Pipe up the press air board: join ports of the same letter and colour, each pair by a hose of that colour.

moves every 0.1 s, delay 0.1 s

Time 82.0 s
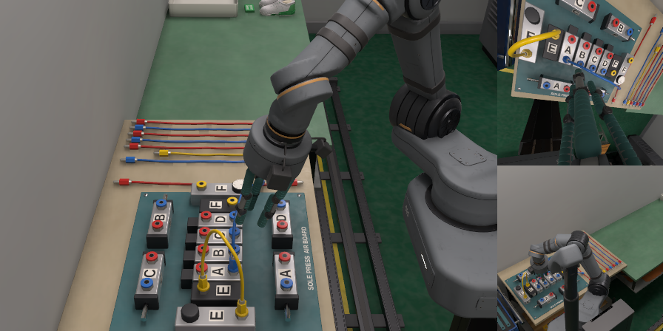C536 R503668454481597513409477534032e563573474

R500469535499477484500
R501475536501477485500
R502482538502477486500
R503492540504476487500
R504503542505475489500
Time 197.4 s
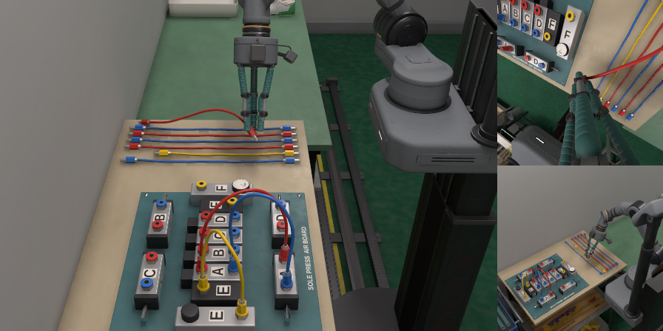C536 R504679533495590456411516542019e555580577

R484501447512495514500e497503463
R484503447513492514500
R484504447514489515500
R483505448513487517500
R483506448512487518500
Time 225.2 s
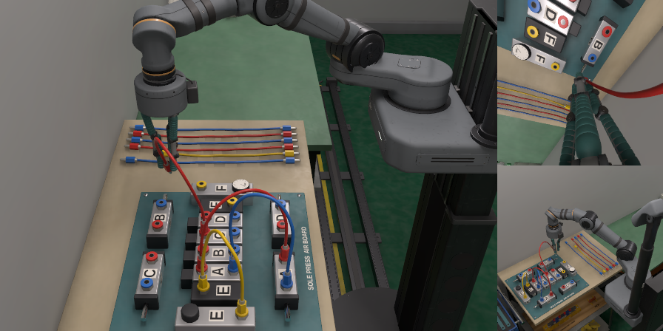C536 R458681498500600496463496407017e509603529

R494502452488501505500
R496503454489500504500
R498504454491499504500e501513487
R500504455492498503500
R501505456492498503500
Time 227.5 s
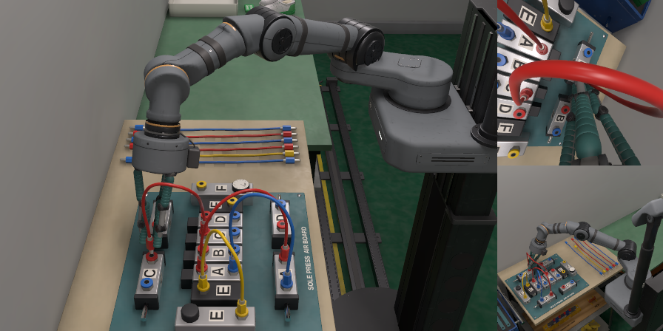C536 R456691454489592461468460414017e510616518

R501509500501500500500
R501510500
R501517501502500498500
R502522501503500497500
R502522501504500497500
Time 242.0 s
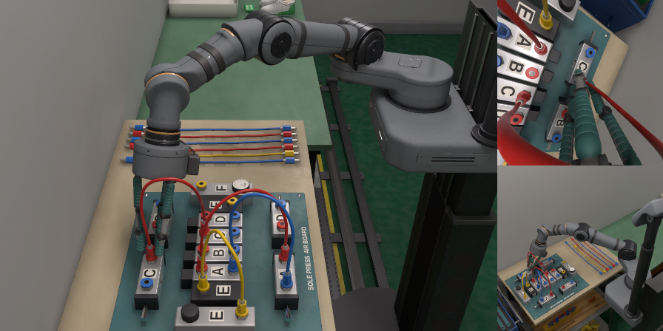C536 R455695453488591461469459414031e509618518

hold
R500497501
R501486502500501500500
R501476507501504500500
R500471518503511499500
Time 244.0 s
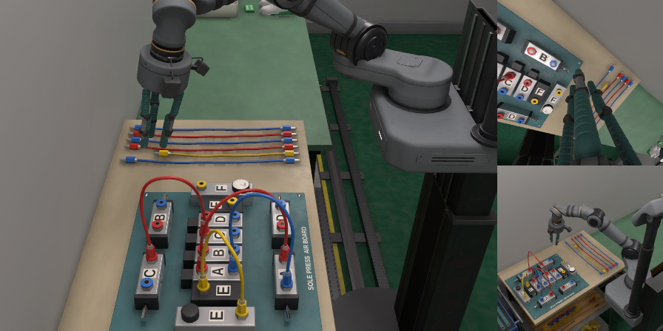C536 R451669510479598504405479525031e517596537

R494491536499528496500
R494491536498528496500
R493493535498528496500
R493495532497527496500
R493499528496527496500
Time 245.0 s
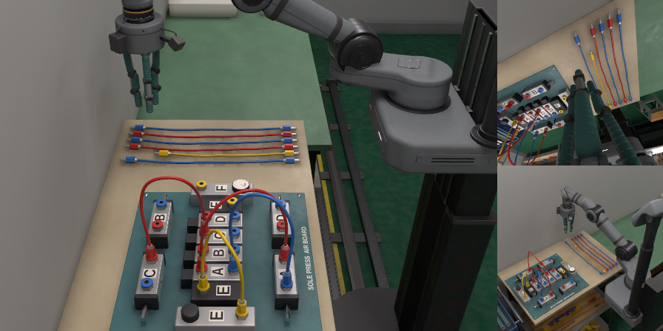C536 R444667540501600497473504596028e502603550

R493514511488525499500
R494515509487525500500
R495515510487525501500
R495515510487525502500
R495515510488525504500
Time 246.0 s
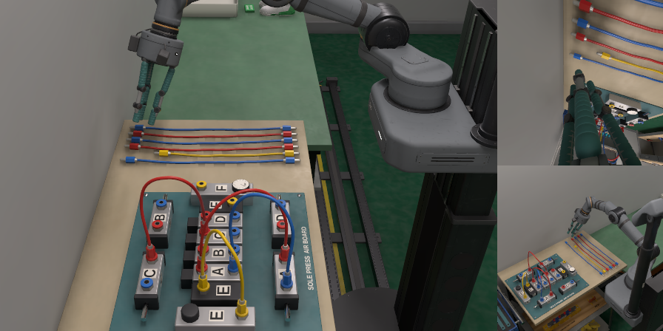C536 R438685553466587463558550564028e521612582

R497515509492525510500
R498516509492525511500
R498516509493525512500
R498516508495525512500
R498517507496525512500
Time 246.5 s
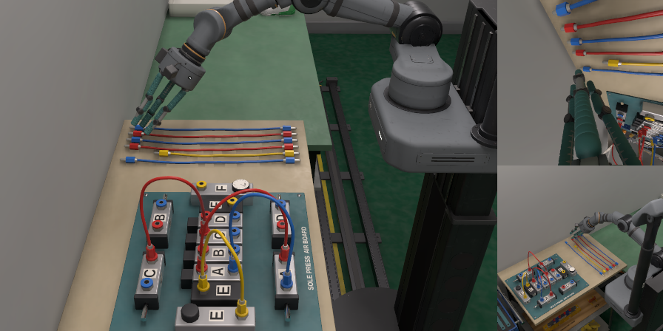C536 R437693557438574474568567529028e536616582

R497518505498524511500
R496518503499518509500
R495516501500512506500
R498510502
hold
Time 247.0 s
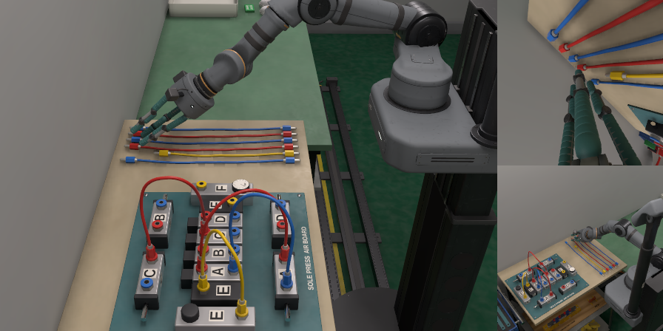C536 R435702559422562495562578504028e538619573

hold
R500500499
R498502500500501500500
R496505500500503500500
R493508501501505500500
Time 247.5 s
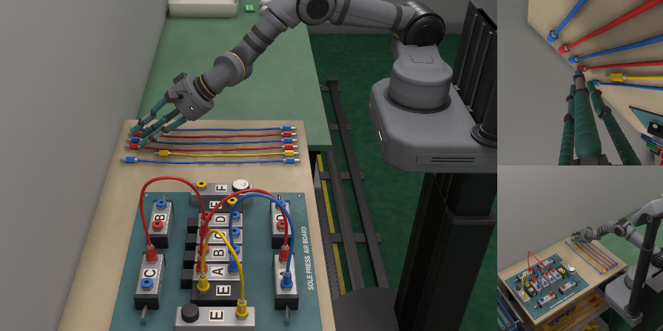C536 R434702560422562496562578503028e537619572

R491511501501506500500
R492512501500506500500
R495511500
R498509499500501501472
hold
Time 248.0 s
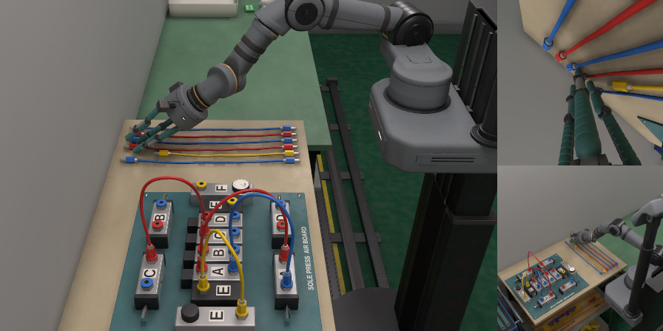C536 R431708560421562503562579498028e530622569

R500504500
R499503498500500499500
R498502498
hold
hold
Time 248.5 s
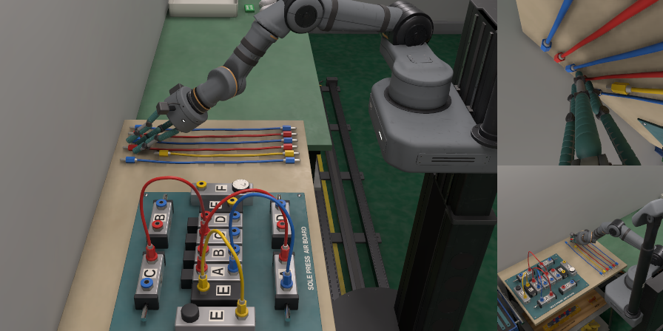C536 R430709560421562503562579498020e530622568

R500500500
R501496499
R502489497
R502482496
R502479496
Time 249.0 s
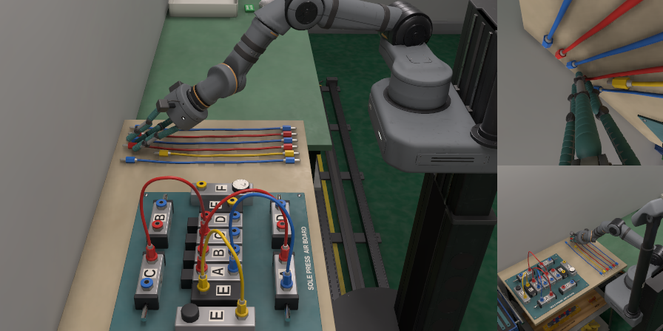C536 R431706559422562503562578498019e530620568

R501481496
R500489498
hold
hold
hold
hold
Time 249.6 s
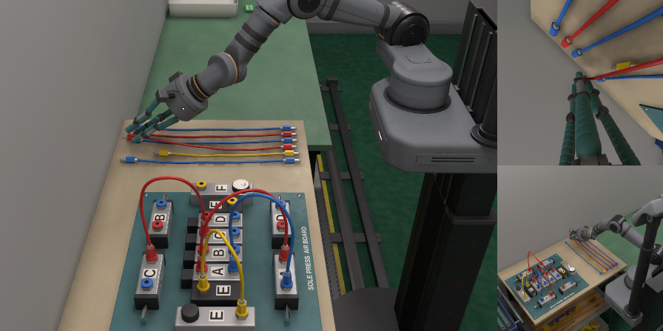C536 R431699558422562503562578498019e531613568

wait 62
R501497495501495497500
R502495489503490493500
R503493484505486489500
R504493481506484487500
R504493481506485488500
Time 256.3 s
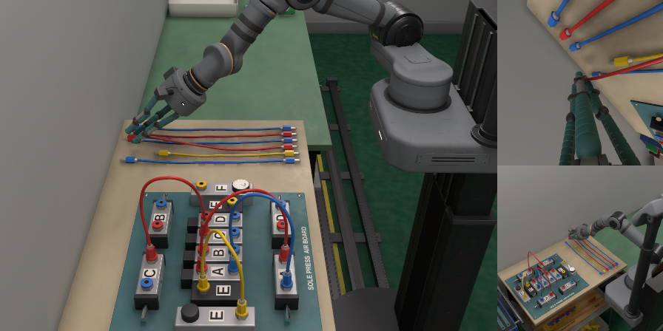C536 R432697554428569496568572510019e527607568

R503495484506488491500
R503496487505490493500
R502496489505491493500
R502496490505492494500
R502497489506492494500
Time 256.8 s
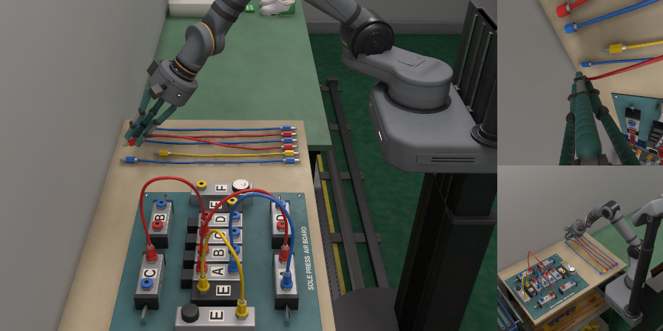C536 R434694546442581488574558533019e517592562

R503496488506492495500
R504496488506492495500
R504497489506493495500
R504496488507491494500
R505494482511486492500
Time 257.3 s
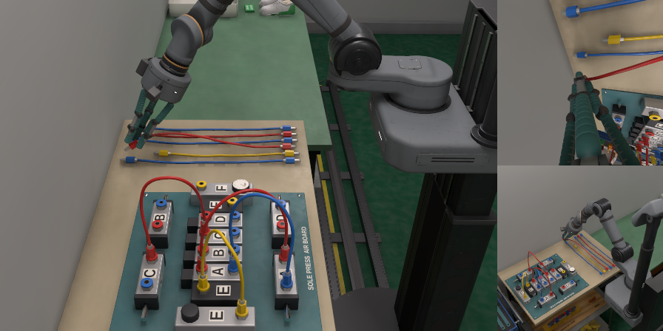C536 R435692539453587487573547550019e513586549

R506492478514483491500
R507491476516482492500
R507491475517482493500
R507491475517482495500
R507491474517482496500
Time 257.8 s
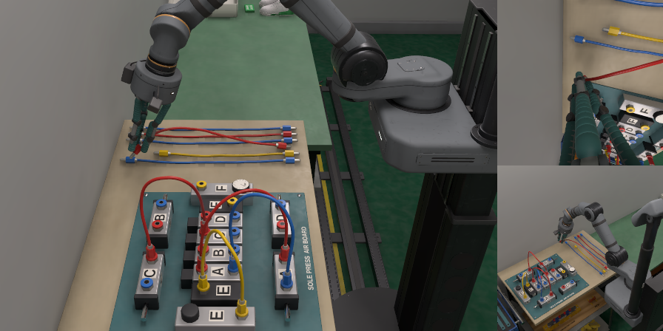C536 R439687527469595498558520579019e513588534

R508491473517483497500
R508491474517483499500
R509492474517483501500
R509492474517483502500
R509493475516483502500
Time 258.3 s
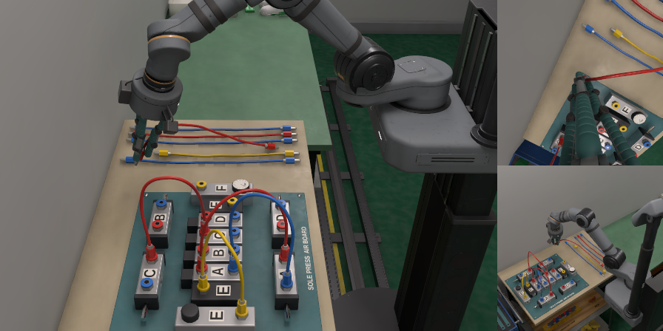C536 R443682513470594519529491595019e516589517

R509494476514482502500
R509496477513481501500
R509497478511479501500
R509499480509478500500
R509501481508476498500
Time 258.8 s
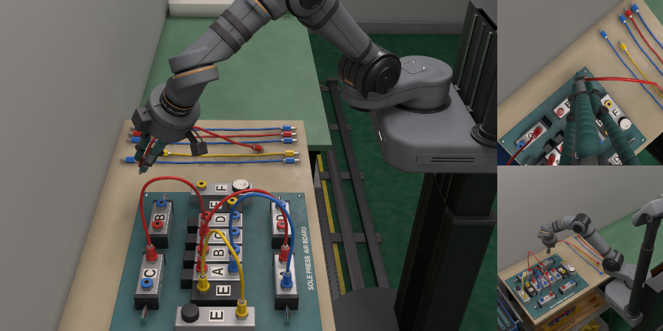C536 R447679500458586529496466594019e523587505

R508503484508476497500
R507503484508475497500
R507503484508475498500
R508503484508475499500
R508503485509475500500
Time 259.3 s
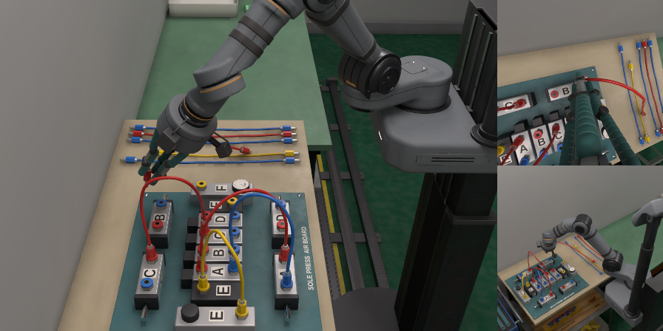C536 R451681491449584520454454576019e529584503

R507503485509475501500
R506503485508475502500
R506503485508475502500
R507503485508475503500
R507503485507474504500
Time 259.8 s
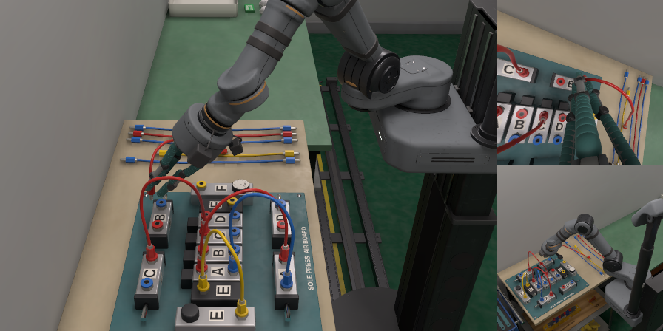C536 R455682482440580507427443538019e532582503

R506505485507474504500
R505508487508477502500
R503514492509485499500
R502515495508493497500
R500509497
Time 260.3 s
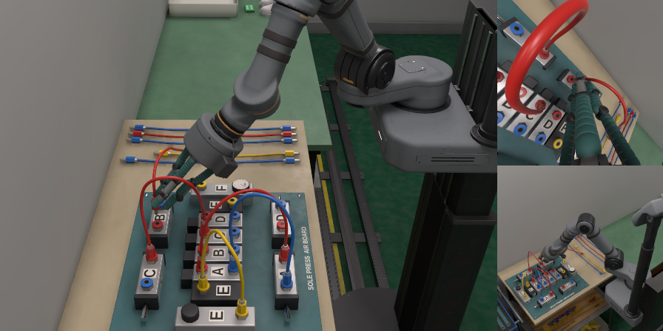C536 R458686476438578493422437496019e532583504

R500502499501499500500
hold
R500499502500500500500
hold
hold
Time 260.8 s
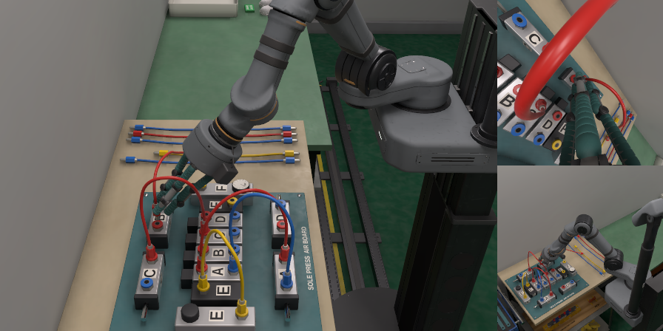C536 R458689475439579494421439492019e531584503

hold
hold
hold
hold
hold
hold
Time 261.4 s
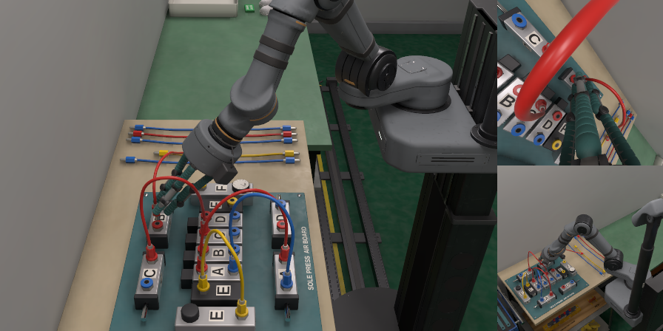C536 R458689475439579495421439492019e531584503

R500504500501500501500
R499507500
R499508500501500501500
R500508501
R501508501
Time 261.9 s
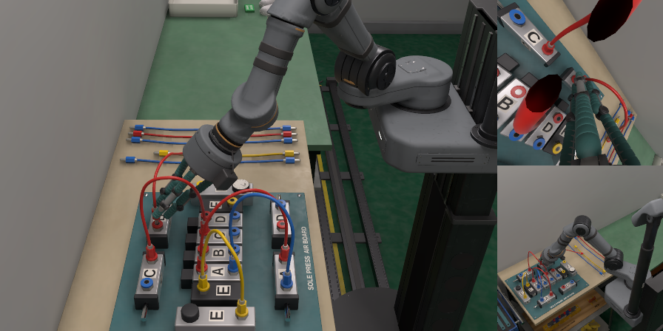C536 R458692475438578496422438491019e529586501

R501509501500500499500
R501515501501500497500
R501520502502500495500
R502519502
R503520503502500495500
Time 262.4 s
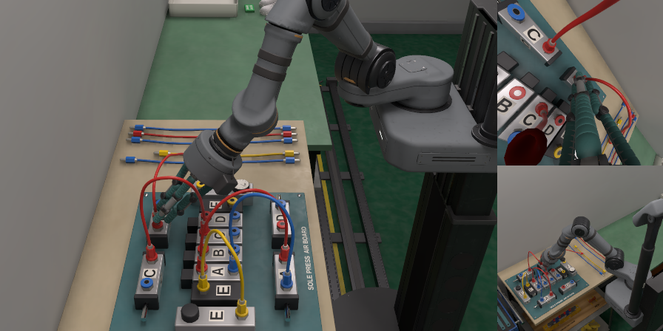C536 R458694475438578496422438492019e528588500

R502521503502500494500
hold
R502518503
hold
hold
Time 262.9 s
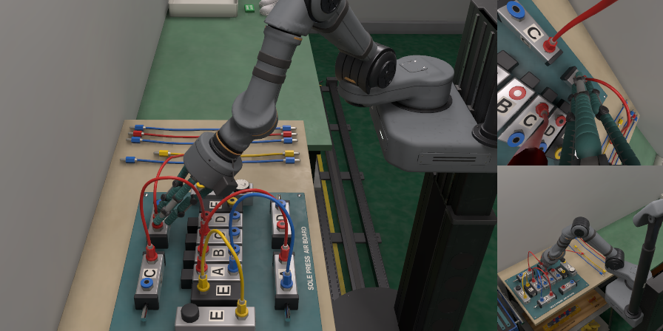C536 R458695475438578496422438492019e527588499

R502517503
R501511502501500497500
R500504501500500499500
R500500500500500500500
R500497500499500501500
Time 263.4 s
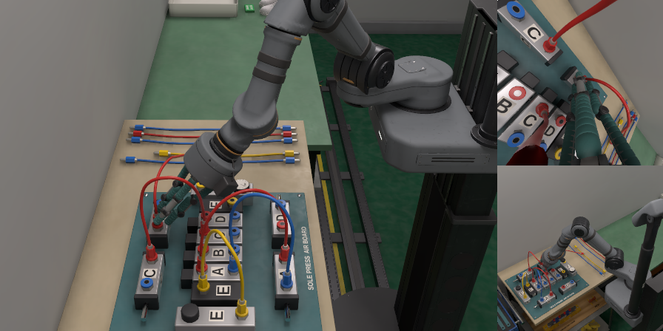C536 R458695475438578496422438492019e528588500

R500496500
hold
hold
hold
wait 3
R500496500500500501500
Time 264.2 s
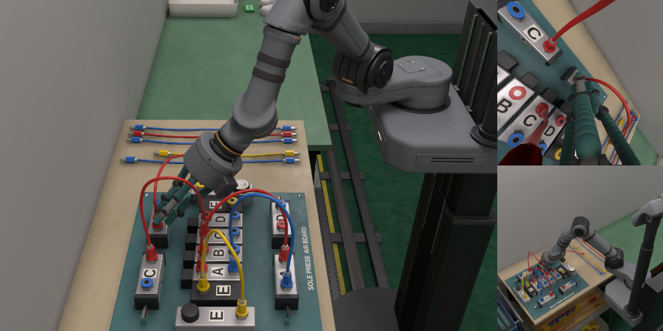C536 R458695475438578496422438492018e528588500

hold
hold
hold
hold
hold
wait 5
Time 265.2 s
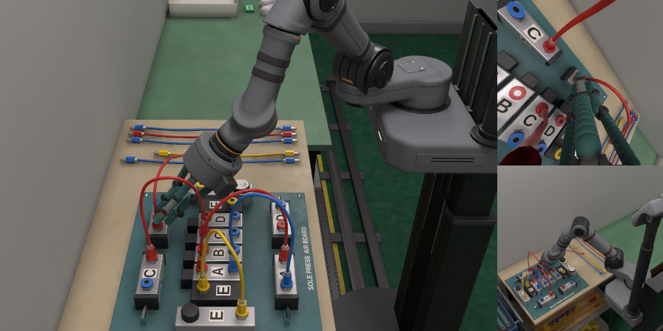C536 R458695475438578496422438492018e528588500

hold
hold
hold
hold
hold
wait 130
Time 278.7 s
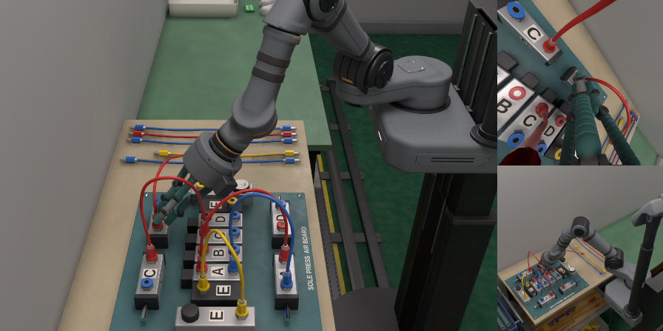C536 R458695475438578496422438492018e528588500

hold
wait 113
R500496500500500501513
hold
hold
R502501500
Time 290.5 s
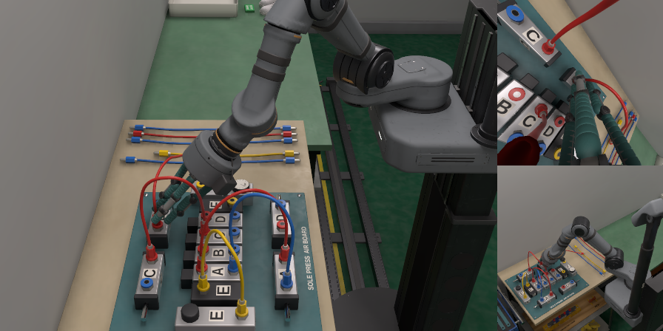C536 R457694475437578496423437492026e528587500

R502502500
R506495501501499497500
R511486503501499493500
R514482505501498491500
R513483508501498491500
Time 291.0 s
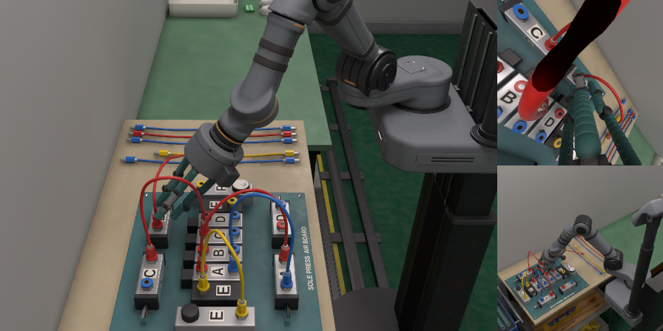C536 R461690476443582496419442491032e531584502

R511484511501497491500
R509484513501497491500
R510483523502496489500
R511481534502494487500
R511481543502493486500
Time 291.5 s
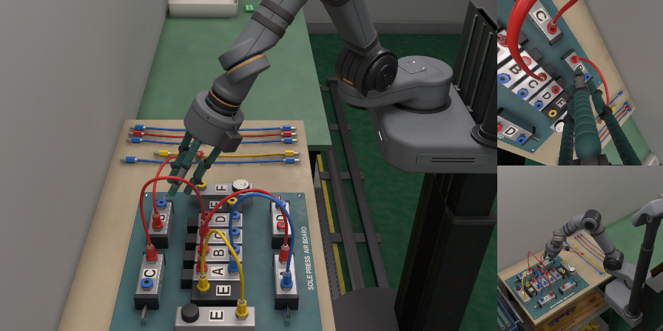C536 R467680484458591495411458484032e536577512

R509482546502492485500
R507485547503492485500
R504489548503493486500
R500494550503494487500
R497498552504494488500
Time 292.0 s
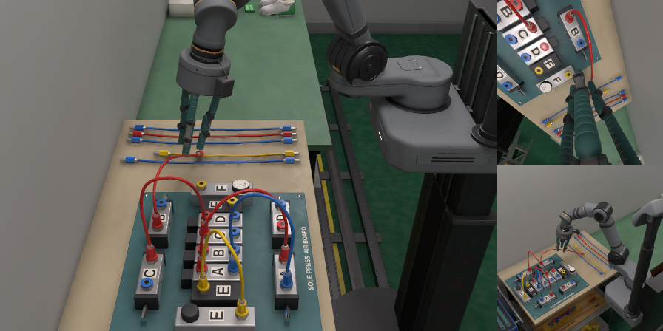C536 R470672512485599496406484469032e532575535

R494502551504495489500
R492505550504496490500
R491507549504496491500
R490507549504495491500
R490507548504495491500
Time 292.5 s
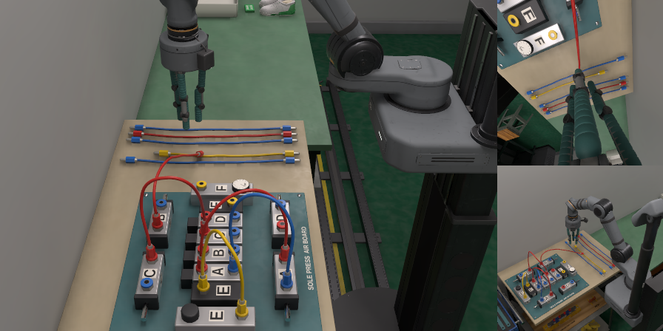C536 R467674537502600501408502461032e522580544

R491508547505496491500
R493511536504496493500
R496514521503496495500
R498511509
hold
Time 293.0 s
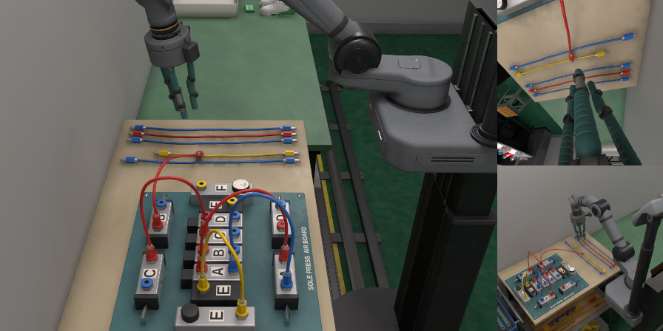C536 R463680556516598507412517455032e509591552

R500500500501500500500
hold
hold
R504503501501495498500
R508507503503490495500
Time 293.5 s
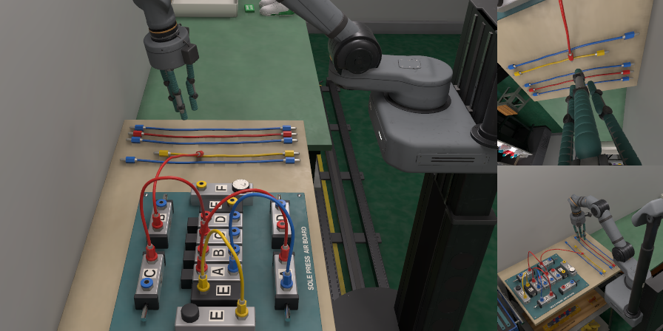C536 R464680556517598509414519453032e508591551

R513513504505484492500
R516518504507479491500
R515519503509476491500
R513518500510476491500
R509516494511476492500
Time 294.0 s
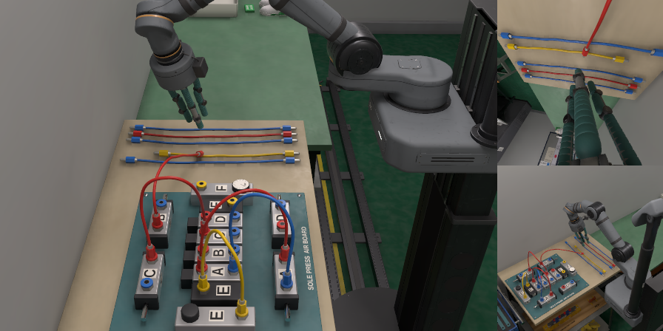C536 R471688558524593527438537431032e506594546

R504514489512476493500
R498512481512476494500
R493510477511478495500
R493512483509484497500
R496515492506490499500
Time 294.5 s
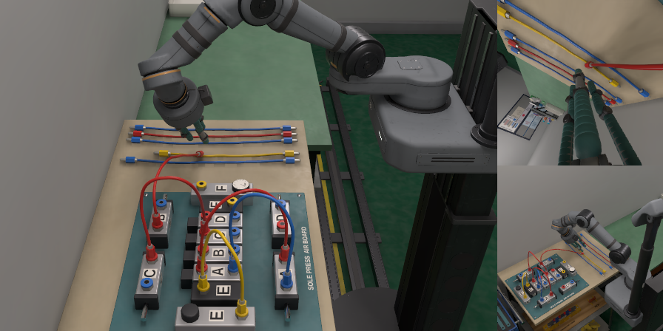C536 R471695549517582555476558422032e504601527

R498511498
R499503500500499500500
hold
hold
R502506501500500500500
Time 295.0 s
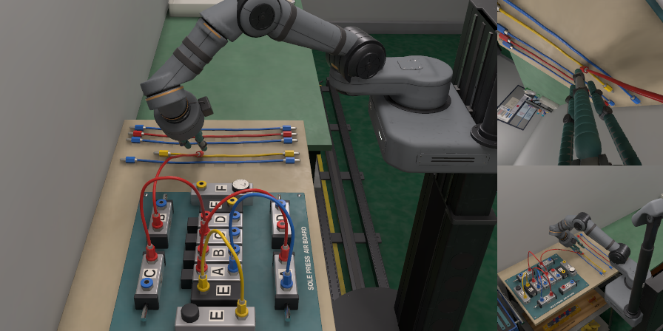C536 R470698548514579559482561423032e503605522

R504511502
R504513503
R502512503
R501511503
R501510503500500500468
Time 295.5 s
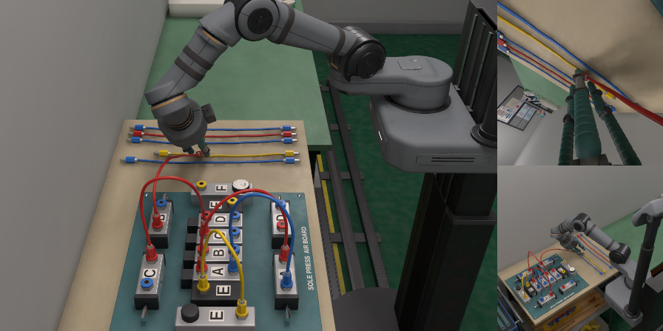C536 R471704550515579559482561423032e502607522

R501506502
R500502502
hold
R500500501
R500501501
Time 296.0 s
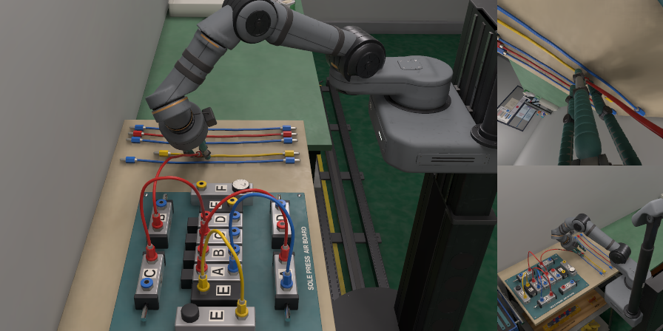C536 R471706551515579559482561423032e501608523

hold
R500498500
R500494498
R500488496
R500483496
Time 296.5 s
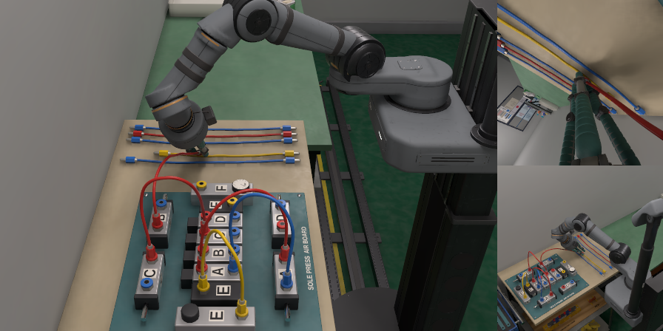C536 R471704550514579559482561423018e502607523

R501480496
R501480496
R501487497
hold
hold
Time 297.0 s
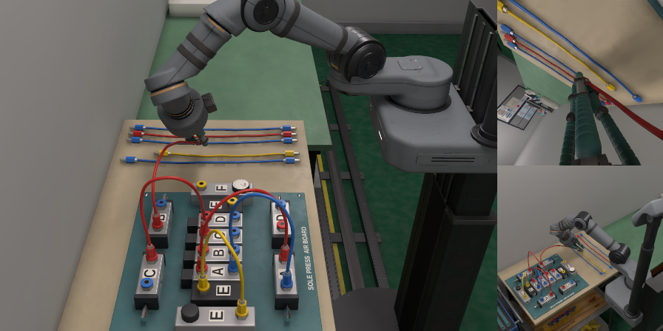C536 R472696548514579559482561423017e505602523

hold
R500500500
hold
hold
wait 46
R502493492497501501500
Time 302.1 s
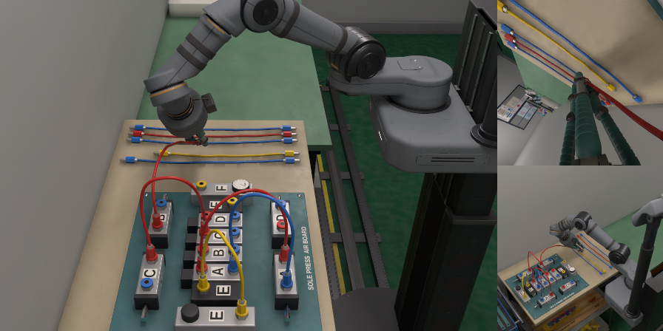C536 R472696548515579559482561423017e504602523

R505485482493502501500
R510478470491503502500
R513475460489504503500
R514474455489504503500
R515474454489504503500
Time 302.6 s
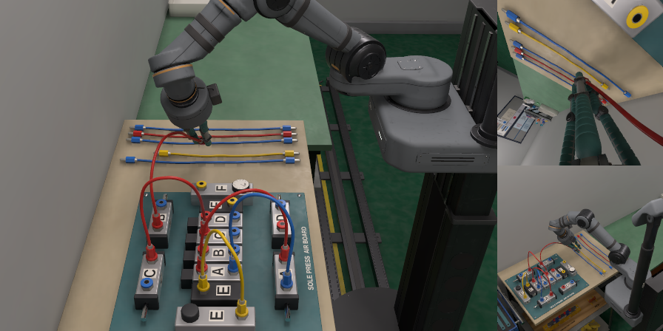C536 R475688536513587548476550417017e511594522

R514475454489504503500
R514475455489504503500
R514474455488504504500
R514474455488503504500
R514475455489503504500
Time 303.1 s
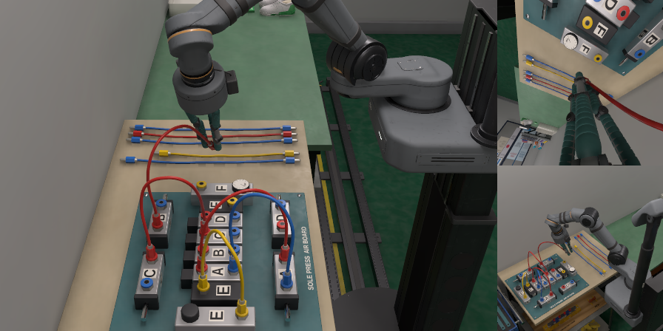C536 R483674511509596528467529410017e523584520

R514476455489504504500
R513476454488504504500
R510476453487505505500
R504479452485507507500
R497484451483509509500
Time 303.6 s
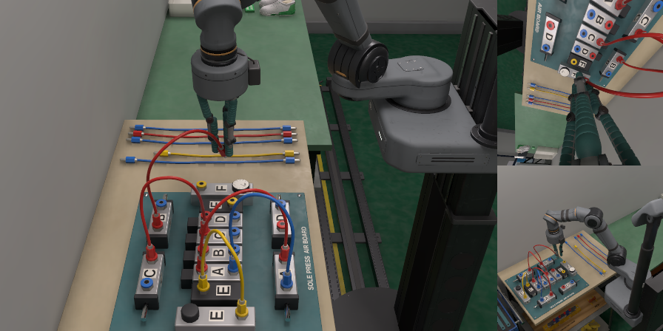C536 R489660486502600506459506409017e534578518

R488490453481512511500
R481497456480513513500
R481509465483511512500
R484521475487509510500
R490527487493506506500
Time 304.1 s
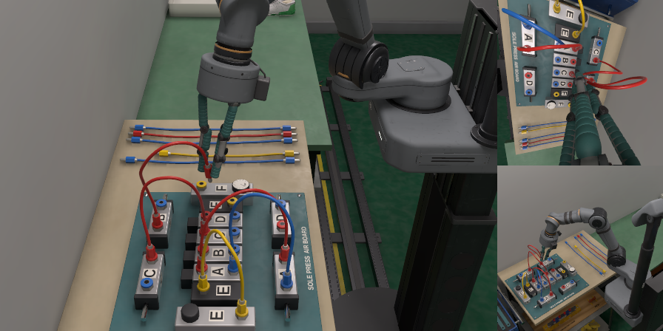C536 R483658461478594475443467424017e540575519

R495528497
R498529501499500501500
R499529502
R500528501
R500528500
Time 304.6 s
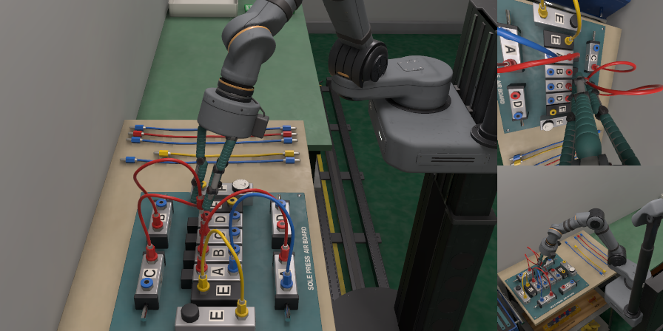C536 R481674459473592472442461428017e536578516

R500528500
R500527501
R500526502501501500500
R500523502
R501514501
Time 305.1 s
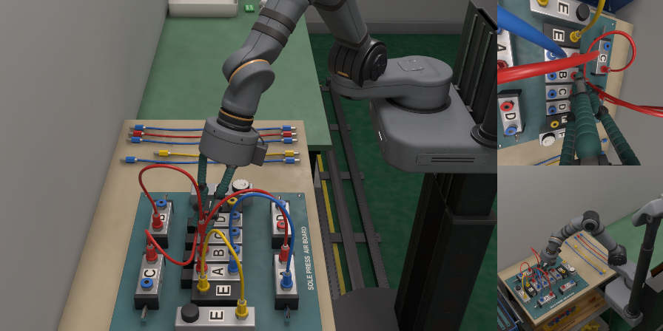C536 R480687458473592472442461428017e533581512

hold
hold
hold
hold
hold
hold
